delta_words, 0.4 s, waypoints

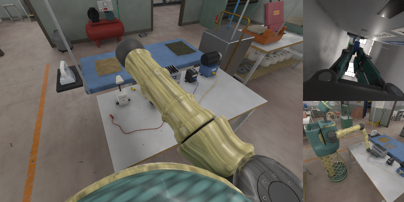R 215 686 776, 82 2 56, 2 -100 1, 13. Base. Head -26 47. Camera 737, 0 73 68, 100 0 0

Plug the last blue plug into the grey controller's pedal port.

R left 2 down 1 away 11 tipaway 0 close 13
